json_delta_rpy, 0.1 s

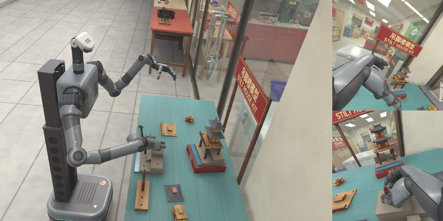R 569 -81 125, 23 74 -63, 96 -27 2, 28, tips 17 25 123, 26 69 124, 6 69 124, -13 40 66. L 566 297 419, 26 -88 -41, -97 -22 -13, 96, tips 17 13 122, 29 -106 123, 6 -107 125, -18 -107 121. Base. Camera 561 -1429 1273, 2 84 -55, 99 5 11

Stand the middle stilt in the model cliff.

{"right": {"position": {"x": 0.9, "y": -1.4, "z": 19.3}, "rotation": {"roll": 0.5, "pitch": 0.2, "yaw": -0.5}, "grip": 0.30}}
